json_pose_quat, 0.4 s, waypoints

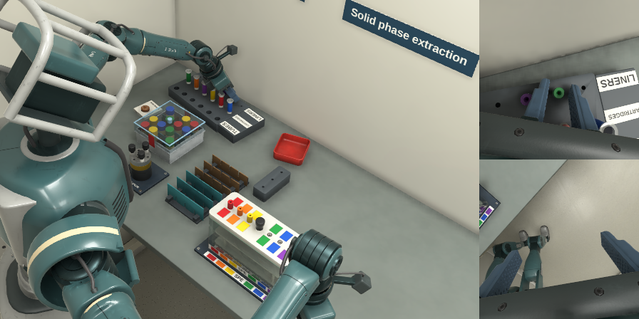R 381 -380 277, 0 0 -100, 0 -100 0, 110. L 580 570 52, 54 1 -84, 3 -100 1, 28. Base. Camera 59 -855 1188, 27 68 -68, 95 -32 6
{"right": {"position": [0.381, -0.380, 0.277], "rotation": [0.002, 1.000, 0.000, 0.001], "gripper": 0.110}, "left": {"position": [0.580, 0.570, 0.052], "rotation": [0.000, 0.959, 0.017, 0.284], "gripper": 0.028}, "base": [0.000, 0.000, 0.000]}

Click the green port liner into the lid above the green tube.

{"left": {"position": [0.580, 0.570, 0.051], "rotation": [-0.001, 0.959, 0.017, 0.284], "gripper": 0.000}}
